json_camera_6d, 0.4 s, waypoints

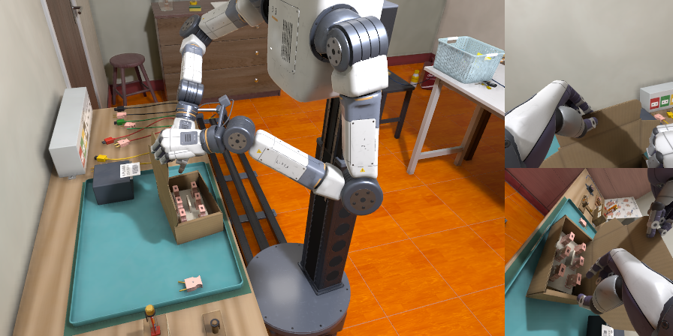R -215 -9 1139, -28 85 45, 13 50 -86, 20, tips 15 23 125, 15 71 126, 6 43 74, -10 41 66, -21 40 59. L -230 -40 954, -60 37 71, 80 19 57, 0, tips 15 -39 124, 17 -53 125, 6 -44 73, -10 -41 64, -21 -39 58. Base. Camera 792, 1 -81 -59
{"right": {"position": [-0.215, -0.009, 1.139], "rotation": [0.951, 0.182, 0.248, 0.129, 0.496, -0.859], "gripper": 0.020, "thumb": [0.015, 0.023, 0.125], "index": [0.015, 0.071, 0.126], "middle": [0.006, 0.043, 0.074], "ring": [-0.010, 0.041, 0.066], "little": [-0.021, 0.040, 0.059]}, "left": {"position": [-0.230, -0.040, 0.954], "rotation": [-0.075, -0.911, 0.406, 0.800, 0.189, 0.570], "gripper": 0.000, "thumb": [0.015, -0.039, 0.124], "index": [0.017, -0.053, 0.125], "middle": [0.006, -0.044, 0.073], "ring": [-0.010, -0.041, 0.064], "little": [-0.021, -0.039, 0.058]}, "base": [0.000, 0.000, 0.000]}

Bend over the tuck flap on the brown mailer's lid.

{"right": {"position": [-0.221, -0.050, 1.158], "rotation": [0.974, 0.220, -0.063, -0.157, 0.442, -0.883], "gripper": 0.014, "thumb": [0.015, 0.029, 0.124], "index": [0.015, 0.066, 0.125], "middle": [0.006, 0.043, 0.073], "ring": [-0.010, 0.041, 0.065], "little": [-0.021, 0.039, 0.060]}, "left": {"position": [-0.214, -0.030, 0.970], "rotation": [0.041, -0.865, 0.500, 0.634, 0.410, 0.656], "gripper": 0.000, "thumb": [0.018, -0.064, 0.113], "index": [0.021, -0.031, 0.113], "middle": [0.006, -0.044, 0.069], "ring": [-0.010, -0.042, 0.060], "little": [-0.020, -0.039, 0.054]}, "base": [0.000, 0.000, -0.001]}
